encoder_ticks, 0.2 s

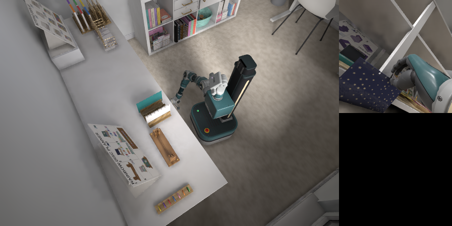R joints 10 59 -70 78 -103 -73 162, 468 -331 128, 92 8 -39, 38 10 92, 15, tips 15 32 124, 24 61 125, 6 61 126, -10 40 66, -21 39 60. Torso joints 69. Base. Camera 663 684 1990, -13 -44 -89, -95 32 -1
2159,2724,1247,2940,879,1221,3890,15,15,32,124,24,61,125,6,61,126,-10,40,66,-21,39,60,69,0,0,2048

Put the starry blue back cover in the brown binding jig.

2160,2721,1246,2938,879,1227,3888,14,15,31,125,24,61,125,6,61,126,-10,40,66,-21,39,60,69,0,0,2048
